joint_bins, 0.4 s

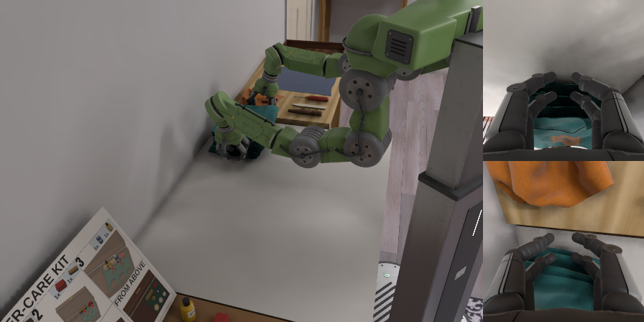R joints -21 62 4 24 160 86 -44, 725 76 56, 25 19 -95, -74 -60 -31, 26, tips 18 -21 147, 18 21 146, -18 21 147, -18 -21 146. L joints 25 -6 64 51 68 -129 -114, 541 311 45, 22 -30 -93, 78 63 -2, 22, tips 18 19 147, 18 -19 147, -18 -19 146, -18 20 147. Torso joints 640. Base. Camera -579 984 916, 70 -43 -57, -56 -83 -5

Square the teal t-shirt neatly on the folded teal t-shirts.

128 107 146 142 122 142 123 53 128 128 128 128 128 128 128 128 128 128 128 128 127 120 133 133 129 126 130 45 128 128 128 128 128 128 128 128 128 128 128 128 128 128 128 128
